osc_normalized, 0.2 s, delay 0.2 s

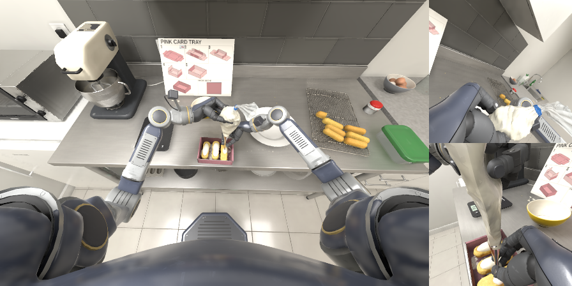R 441 -51 93, -45 46 -77, 71 71 0, 2, tips 14 37 125, 24 55 126, 6 53 126, -10 40 65, -21 40 58. L 448 -60 262, -36 -91 -19, -93 37 -4, 6, tips 13 -25 125, 23 -45 124, 6 -47 125, -10 -42 60, -22 -41 54. Base. Head 0 58. Camera 103 -1 640, 53 0 -85, 0 -100 0

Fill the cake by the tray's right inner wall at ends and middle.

[0.000, 0.000, 0.000, 0.000, 0.000, 0.000, 0.98, 0.000, 0.000, 0.000, 0.000, 0.000, 0.000, 0.000, 0.000, 0.000, 0.000, 0.000, 0.000, 0.000, 0.000, 0.000, 0.002, -0.003, 0.003, 0.000, 0.000, 0.000, 1.00, 0.000, 0.000, 0.000, 0.000, 0.000, 0.000, 0.000, 0.000, 0.000, 0.000, 0.000, 0.000, 0.000, 0.000, 0.000, 0.000, 0.000, 0.000, 0.000, 0.000]
